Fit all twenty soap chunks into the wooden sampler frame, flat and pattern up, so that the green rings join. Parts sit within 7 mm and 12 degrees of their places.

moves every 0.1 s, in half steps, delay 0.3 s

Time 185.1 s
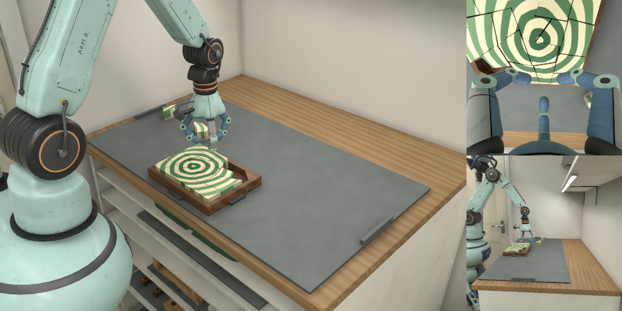C532 R479657524500600496472503596045t500469633i527515633m473515633e444528480

R444500623502466502500
R444502623502466502500
R442502621504466502500
R442500621504466500500
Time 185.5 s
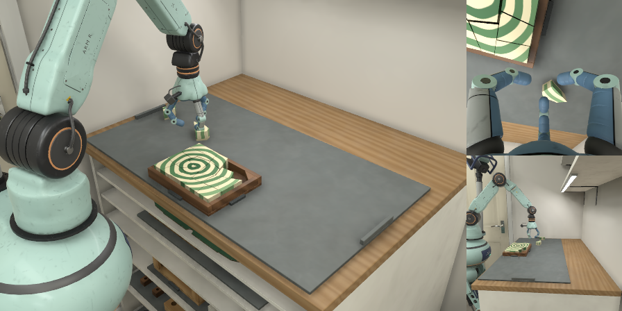C532 R467657550501600497448503585045t500469633i527515633m473515632e440533493

R445500619502466500500
R447500617502468500500
R451502607504470500500
R463508578504478500500
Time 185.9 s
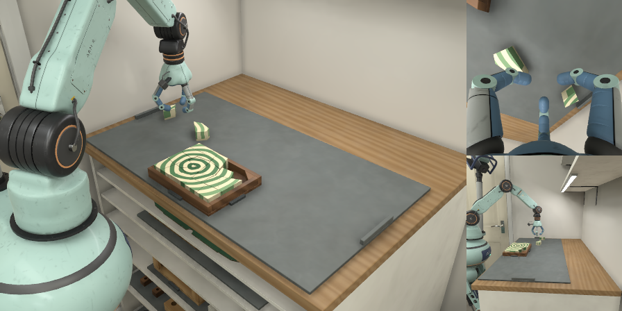C532 R455657577501600498428502569045t500469633i527515633m473515632e435543507

R475514551502486502500
R489510523
R500504506502498500500
hold
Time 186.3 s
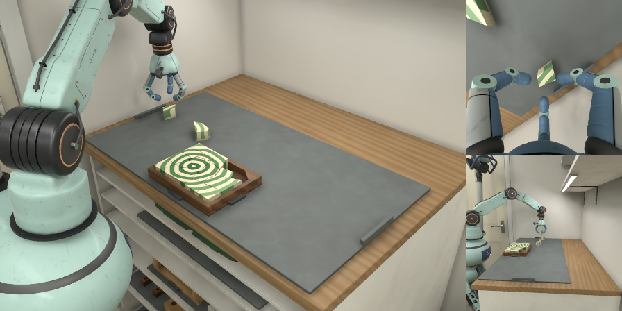C532 R445658597501600499416501554045t500469633i527515633m473515632e430557520

hold
hold
hold
R500512500
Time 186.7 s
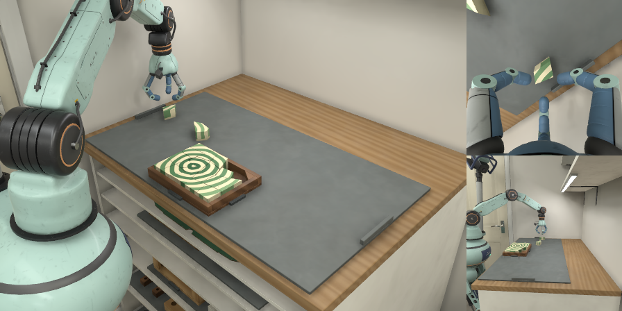C532 R445659599500600499415501552045t500469633i527515633m473515632e429560522

R500524500
R500534500
R500540500
R500534500
R500522500
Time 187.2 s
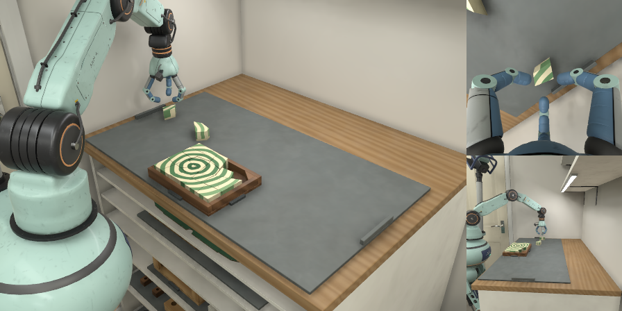C532 R445661599500600500415500552045t500469633i527515633m473515632e429561522

R500510500
hold
hold
R500500500t500510499i489494499m510495500
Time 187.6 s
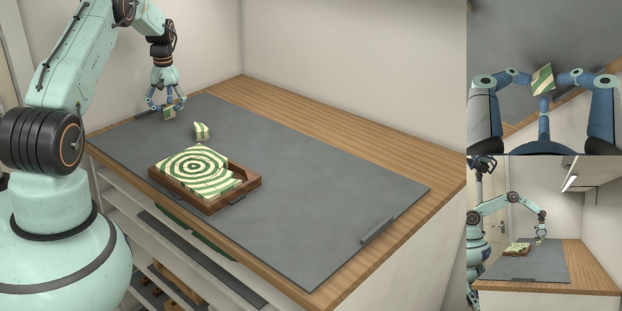C532 R445668599500600499415500552045t500469633i527515633m473515632e430565524

R500502500
Rt500511500m510495500
Rt500502499i499499498m501499498
Rt500504496i495497495m505496495
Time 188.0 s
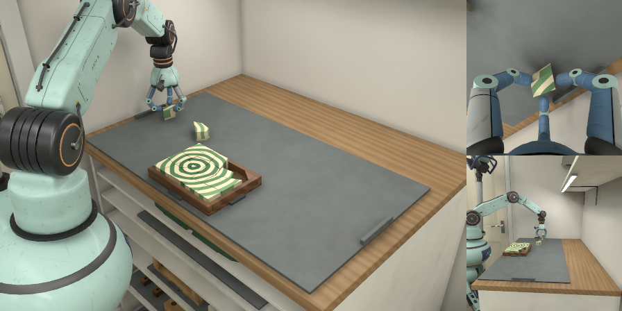C532 R445669599500600500415500552037t500474633i523513633m477513633e430565524

Rt500507494i491495493m509493492
hold
R500498500t500505497i496498498m505495496
R500492500
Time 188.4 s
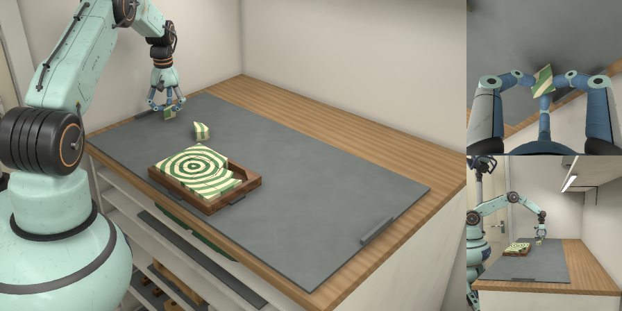C532 R445669599500600499415500552031t500476633i519511632m479513633e430565524

R500482500
R500466500
R500454498
R507448484500496500500
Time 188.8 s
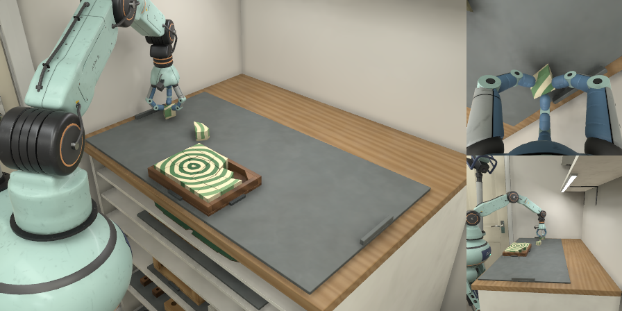C532 R445668599500600499415500552031t500476632i518511631m480513632e430565524

R518448465500492500500i497498499m504493497
R538468434500486500500
R552490411500480500500
R559500395500476500500t500506497m505493496
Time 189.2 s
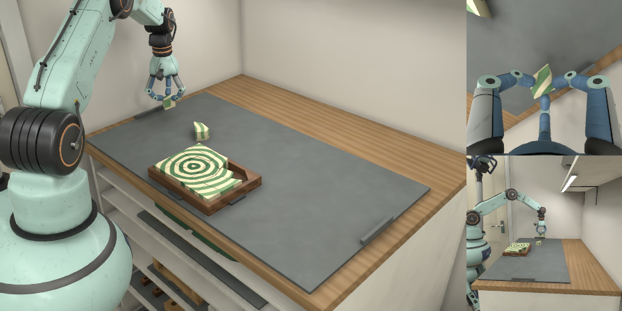C532 R446658597500600500414500551031t500476632i518511631m480513632e430559521

R561500392498474500500t500507496i496497497
R563500390498474500500t500508496m507492495
R561500392498474500500i495496497
R561500390498474500500m507491494
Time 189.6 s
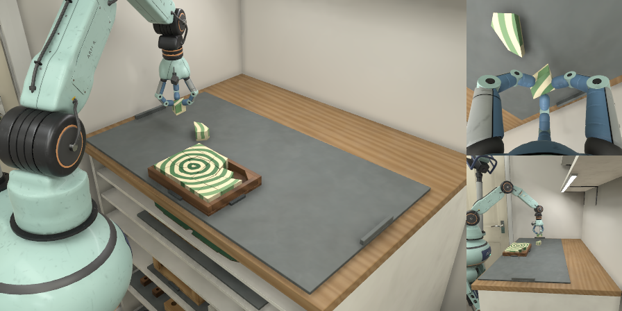C532 R457655577500600501407500537031t500476632i518511632m479513632e434546509

R563500388498476500500t500508495
R561500392498476498500
R561500392498474498500
R563500392498474500500
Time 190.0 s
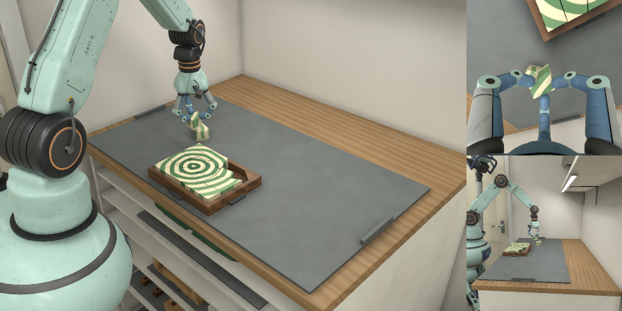C532 R470655552499600501402499518030t500476633i518511631m479513632e440536496

R563500392498476500500
R561500394498476500500
R554502401498478498500
R541508426498484498500
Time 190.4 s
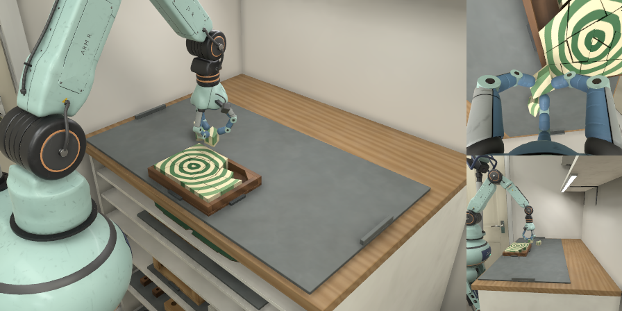C532 R483655528499600501400499498030t500476633i518511631m479512632e445530484

R525514455498488500500t500509495i496497498
R513512479t500508495i498498499m505492496
Rt500507496i500499500m504493497
hold
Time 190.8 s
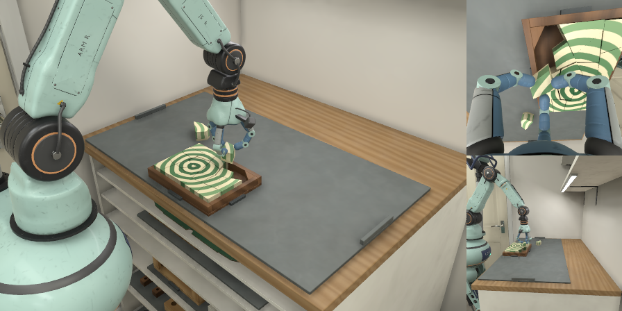C532 R493657510499600500401499484030t500476633i518511631m479512632e449527475

hold
R500500500494502498500
R498500502486506497500
R496502502486506497500
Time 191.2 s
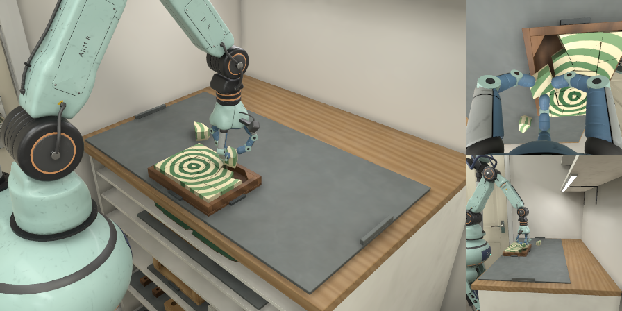C532 R494658508499600500402499482031t500476632i518511632m479513632e451528474

hold
R500504500498500500500
R500506500
R500508500
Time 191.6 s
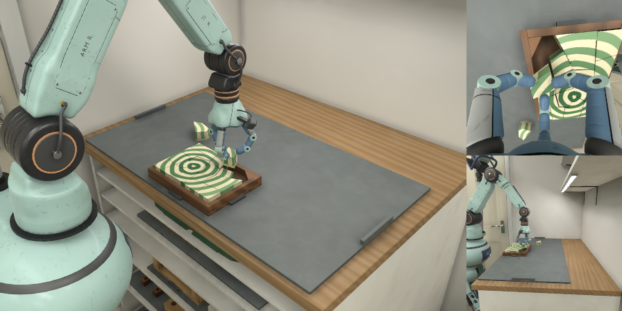C532 R494658508501600492401499485031t500476632i518511632m479513633e450529477

R500508500
R500508500
R500508500
R498506498500502500500
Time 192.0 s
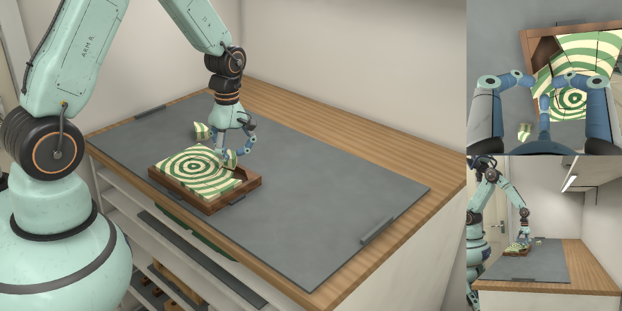C532 R494659508500600492401499485031t500476632i518511632m479513633e451530477

R494504498500504500500
R494502498
R496504500500502500500
R500506500i500499500m505492495
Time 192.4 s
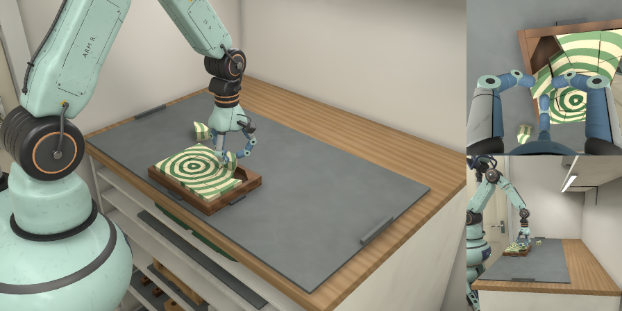C532 R494661508500600492401499486031t500476632i518511632m479513633e452530478

R500506500
R500508500
R500510500
R500510500
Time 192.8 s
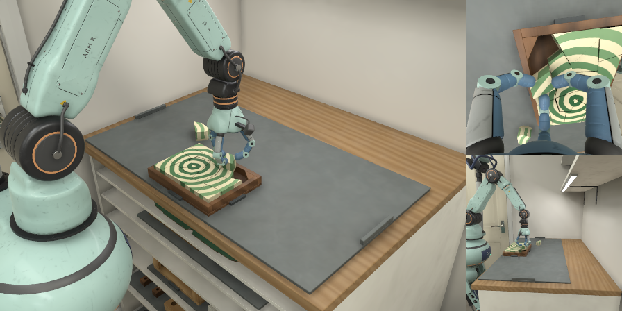C532 R493662508500600492401499488031t500476632i519511632m479513633e452531478

R500508500
R500508500
R500508500
R502508502
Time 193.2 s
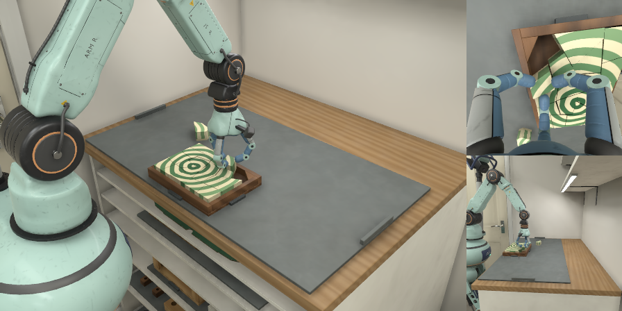C532 R493664508500600492401499488031t500476632i519510632m479513632e453531479

hold
R500500500
hold
hold
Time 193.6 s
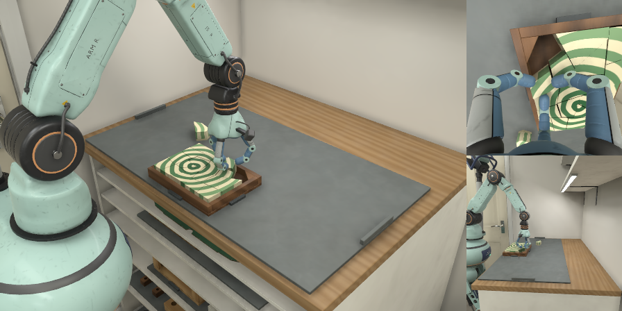C532 R493665508500600492401499488031t500476632i519510632m479513632e454532480

Rt500503498m503496498
R500498500t500499500m501500500
R500492500t500498500i502501500m498501500
R500486500t500495500i504503500m496502500
R500474500t500494500i507505500m494503500
R498464502500502500500i506504500m496502500
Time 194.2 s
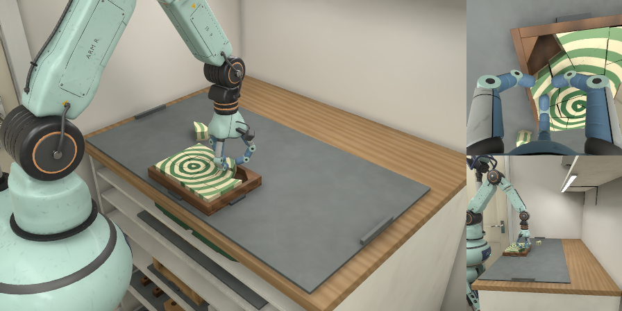C532 R493665508500600492401499488031t500476632i519510632m479513632e454532480

R493468516500510500500
R488478535502524498500
R476490565502546496500
R466496590504566496500
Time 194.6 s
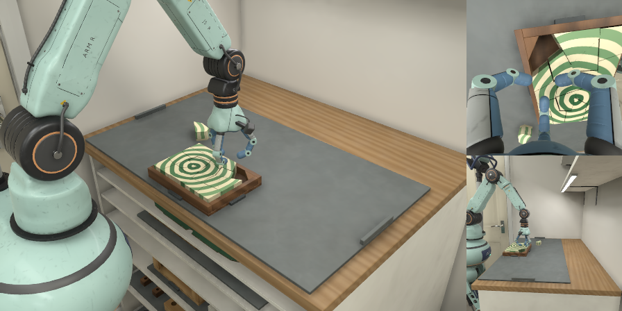C532 R493660508500600492401499488043t500470632i524514632m474515632e451530478

R459500606506576498500
R459500612506578498500
R459500610506578498500
R457500612506582498500
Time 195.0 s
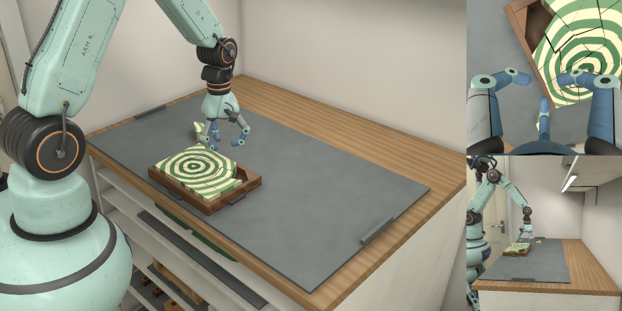C532 R488657521501600493402502520045t500469632i526515632m474515632e448530482

R459500606506578498500
R464502596506570498500
R473508573504552500500
R483514547504534502500
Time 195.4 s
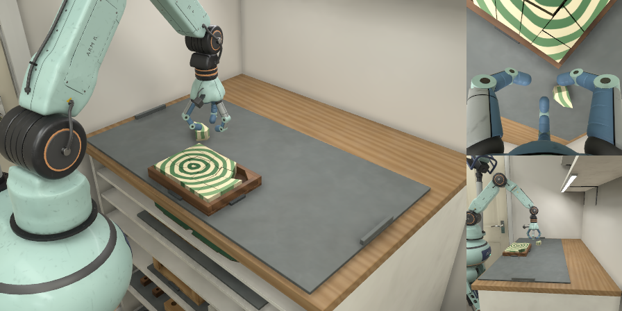C532 R479657546500600496431503573045t500469632i526515632m474515632e445536493

R493510522504518500500
hold
hold
hold
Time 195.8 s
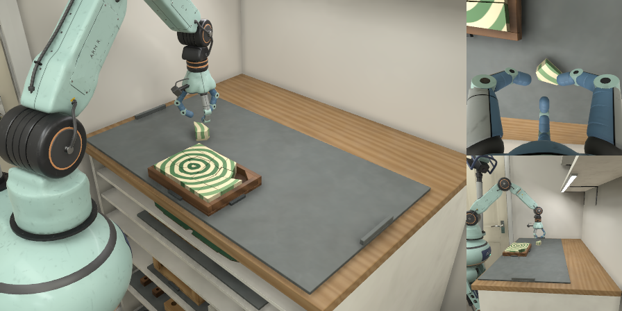C532 R473659562500600498466502594045t500469632i526515632m474515632e443542502

hold
hold
R500512500
R500524500
R500534500
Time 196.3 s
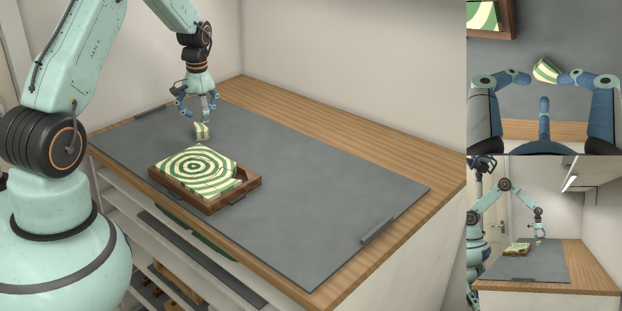C532 R473659563500600499468501595045t500469632i526515632m474515632e443542502

R500540500
R500532500
R500522498
hold
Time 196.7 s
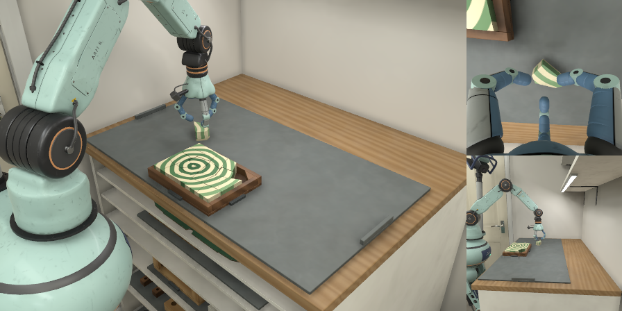C532 R473663563500600499468501595045t500469632i526515632m474515632e444544504

R500502500
hold
hold
Rt500510500i491495500m509495500
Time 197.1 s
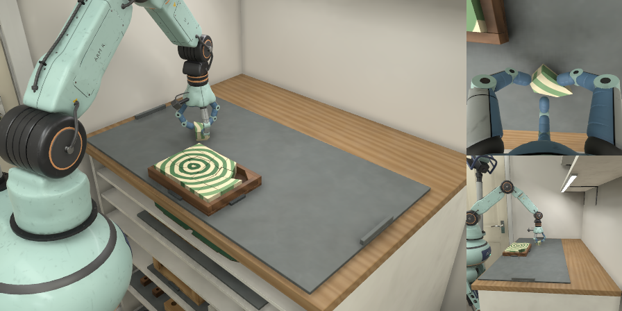C532 R473669562500600499468501595045t500469632i526515632m474515632e445546506

R498502500
Rt500505500i496498500m504497500
Rt500499499
Rt500502498i495498497m506497496
R500500500t500505497i492496495m509495494
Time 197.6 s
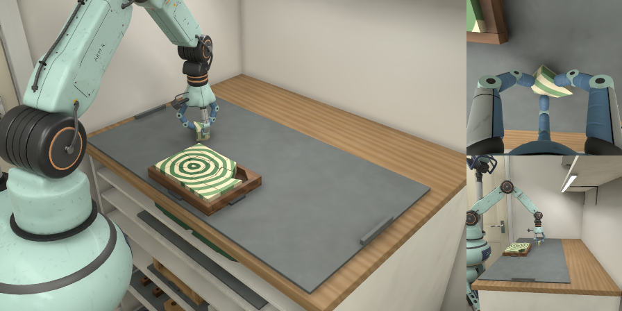C532 R473668562501600500468501595035t500475633i522512633m477513634e445546506

R500492500t500504498m509496495
R500482500
R500466500
R500454498t500505497
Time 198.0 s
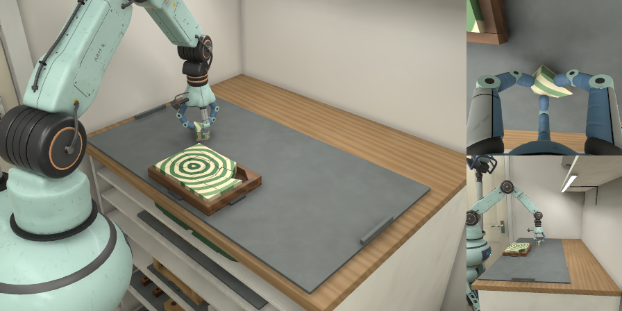C532 R473669562500600499468501595035t500475632i522512633m477513633e445546506

R507448484500502500500
R516450467500506500500
R528470438498512500500
R540490410498516500500
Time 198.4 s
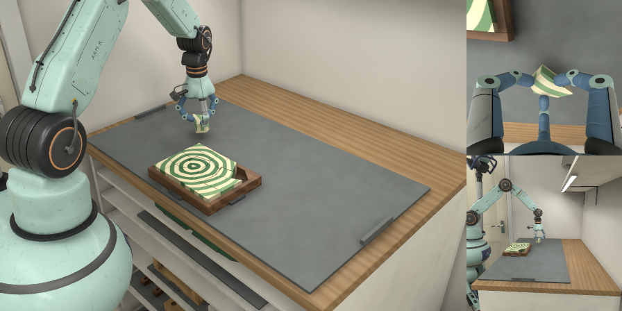C532 R473662562501600500468501595035t500475632i522512633m478513633e443543503

R546500397500518500500
R547500393500518500500i490496495m509495495
R547500393500518500500t500505497m510494494
R547500393498518500500t500506497i488496494m511494494
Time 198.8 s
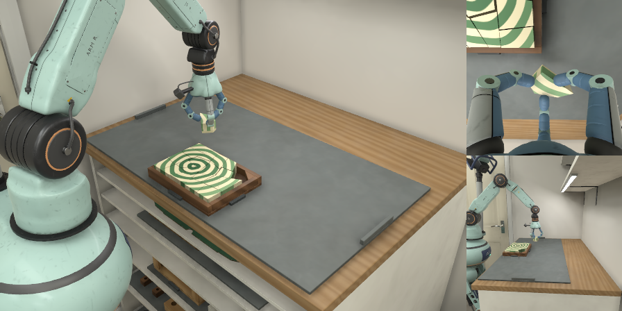C532 R480655547501600499477501597035t500475632i522512633m478513633e444536494

R547500393498518500500
R549500393498518500500
R547500393498518500500
R542500402498516500500
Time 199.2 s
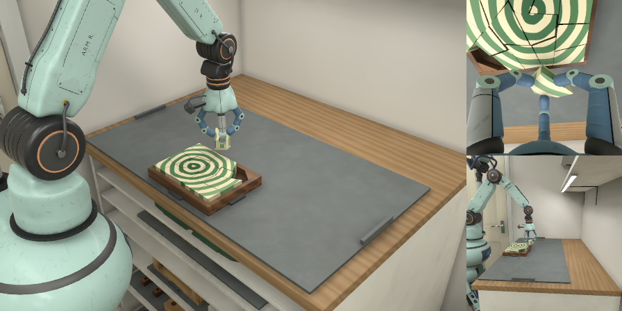C532 R490655523500600500491500600035t500475632i522512633m478513633e447530482

R533508428498512500500
R521516455498508500500
R509512481
R502504494
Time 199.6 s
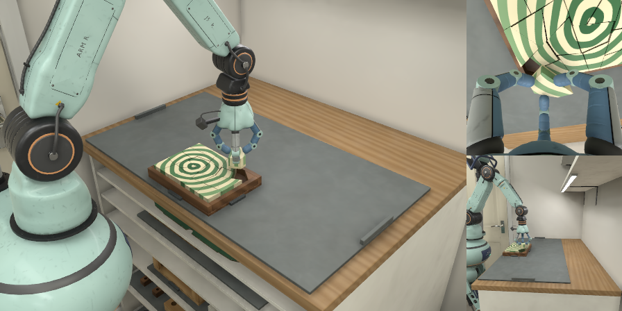C532 R499656501500600500504500600035t500475632i522512633m478513633e451527471

hold
hold
R500500502500502500500
R500504502500506500500
R498508502502508500500
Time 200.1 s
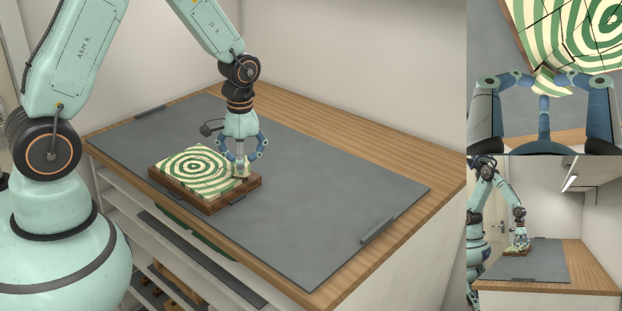C532 R501657497500600499506501600035t500475632i522512633m478513633e453528470

R498510502502506500500
R500510500
R500508500
R498506500
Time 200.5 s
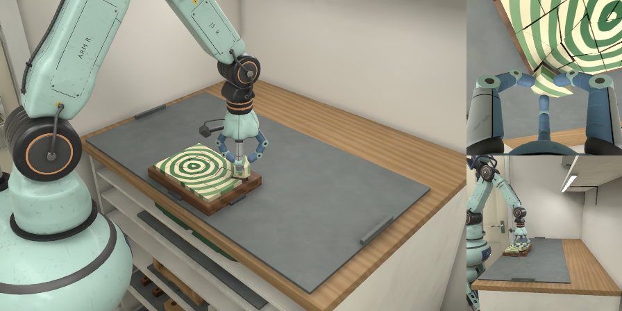C532 R501658497500600500510500600035t500475632i522512633m478513633e454528470

R494504500
R492502500
R492502500
R496504500
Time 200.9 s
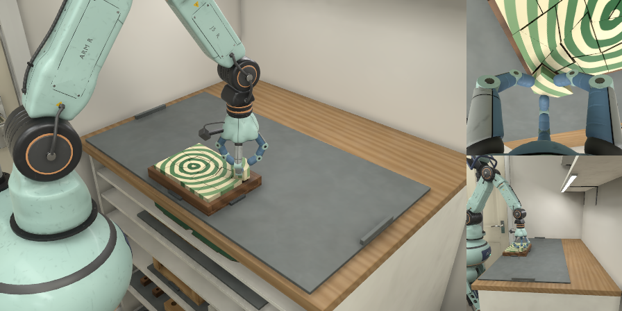C532 R501660497500600500511500599035t500475632i522512633m478513633e455529471

R498506500i487497493m511493493
R500506500
R500508500
R500510500
